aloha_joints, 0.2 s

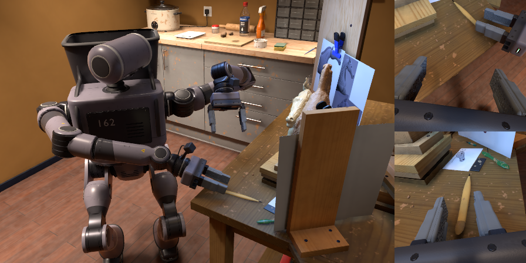R joints 96 -16 -103 63 43 -15 -118, 498 300 813, 42 85 -31, 90 -44 0, 40. L joints 69 110 -28 139 -76 74 38, 324 364 905, 68 -5 -73, -3 -100 4, 94. Torso joints 118. Camera 1277 74 1413, -87 17 -46, 20 98 -2
[1.206, 1.929, -0.496, 2.432, -1.324, 1.289, 0.667, 1.00, 1.682, -0.279, -1.799, 1.105, 0.755, -0.269, -2.054, 0.43, 0.118]

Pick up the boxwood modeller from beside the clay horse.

[1.207, 1.931, -0.499, 2.434, -1.325, 1.287, 0.667, 1.00, 1.688, -0.284, -1.804, 1.105, 0.765, -0.281, -2.051, 0.43, 0.118]
